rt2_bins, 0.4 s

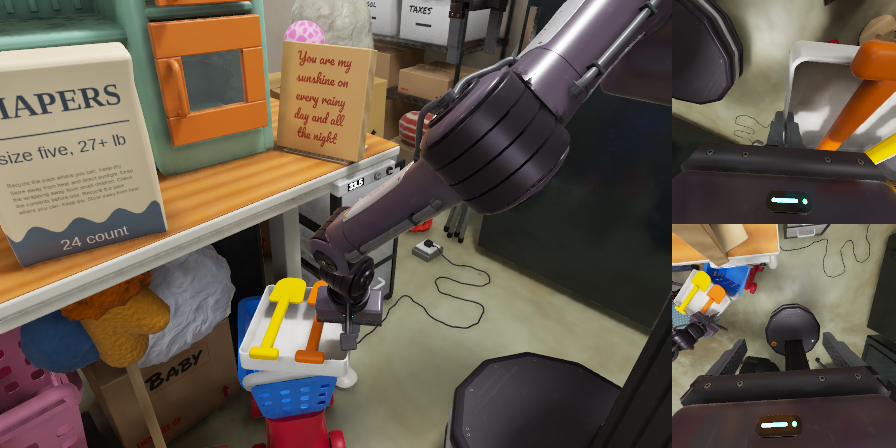R 372 53 1077, 0 0 -100, 0 -100 0, 110. L 327 395 632, 19 -26 -95, 76 64 -3, 3. Camera -89 822 1243, 62 -58 -53, -68 -73 0

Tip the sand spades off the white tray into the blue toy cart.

0 128 128 128 128 128 128 0 146 118 78 133 133 177 254
